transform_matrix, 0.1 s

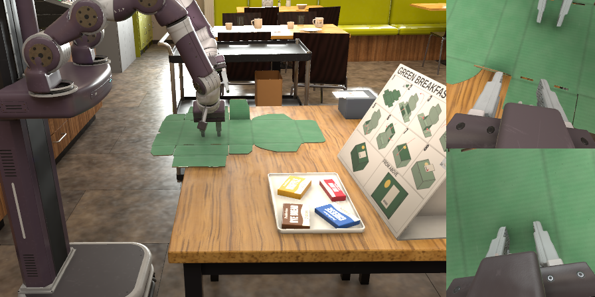R 488 -44 20, 1 51 -86, 100 0 1, 40. L 507 147 102, 21 -59 -78, -98 -11 -19, 55. Base. Camera 559 -1409 520, -2 92 -38, 100 2 -2
right matrix: -0.002 1.000 0.010 0.488 0.859 -0.003 0.512 -0.044 0.512 0.010 -0.859 0.020; gripper: 0.040
left matrix: -0.025 -0.976 0.215 0.507 -0.804 -0.108 -0.585 0.147 0.595 -0.187 -0.782 0.102; gripper: 0.055
base: 0.000 0.000 0.000

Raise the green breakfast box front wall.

right matrix: -0.007 1.000 0.018 0.486 0.865 -0.003 0.502 -0.044 0.502 0.019 -0.865 0.009
left matrix: -0.021 -0.949 0.316 0.449 -0.860 -0.144 -0.490 0.133 0.510 -0.282 -0.813 0.093; gripper: 0.069
